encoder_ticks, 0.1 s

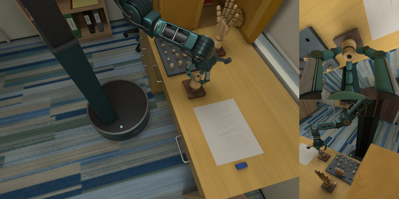R joints 71 37 52 40 -85 94, 314 -454 868, 0 0 -100, -97 -23 0, 43, tips 0 -30 152, 25 15 152, -26 15 152. Torso joints 753. Base. Camera -136 -719 1512, 26 41 -87, 81 -59 -3
2851,2474,2637,2501,1078,3119,43,0,-30,152,25,15,152,-26,15,152,753,0,0,2048

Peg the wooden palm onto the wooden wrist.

2846,2460,2712,2498,1037,3164,57,0,-37,152,32,18,152,-31,18,152,753,0,0,2048
